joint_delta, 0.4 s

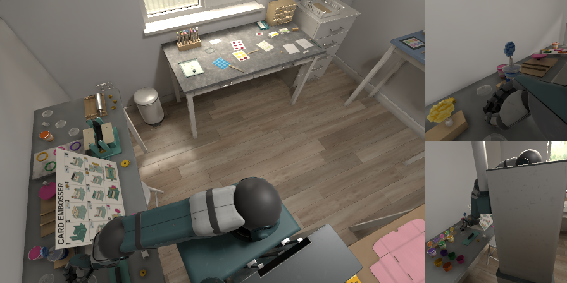R joints -73 99 61 -40 64, 229 668 884, -35 70 -63, 89 45 1, 20, tips 16 29 124, 24 64 125, 6 64 125. Torso joints 928. Base. Head -28 58. Camera 1 141 1865, 47 -25 -85, -47 -88 0

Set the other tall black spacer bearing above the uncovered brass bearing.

R499487506530470502t499499500i500501500m500501500 B500500500
